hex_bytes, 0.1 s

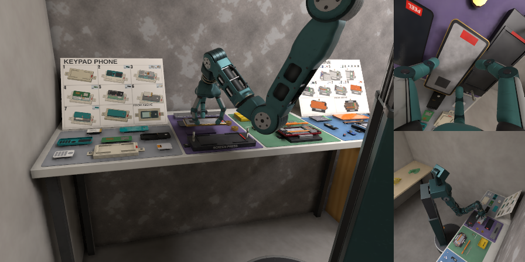R 47 328 971, -1 100 -2, 21 -2 -98, 79, tips 0 -53 152, 39 22 152, -39 22 152. Base. Camera 1198, 1 36 93, 100 -3 0

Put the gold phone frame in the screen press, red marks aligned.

8558ED7DF7E47FE7E5917800800800800800800800800800800800800
